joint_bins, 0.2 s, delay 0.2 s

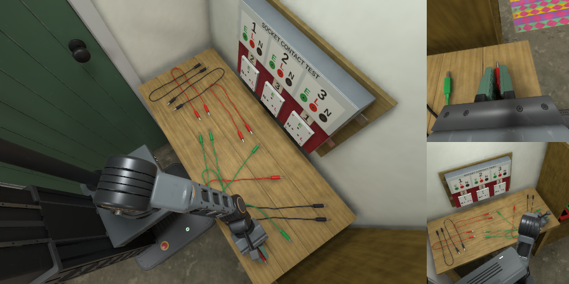R joints 43 23 127 69 -43 147, 322 -403 784, 0 -86 -51, -100 0 0, 12. Torso joints 314. Base. Camera 294 -270 1541, 15 33 -93, 82 -56 -7

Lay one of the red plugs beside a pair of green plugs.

128 128 128 129 127 127 72 128 128 128 128
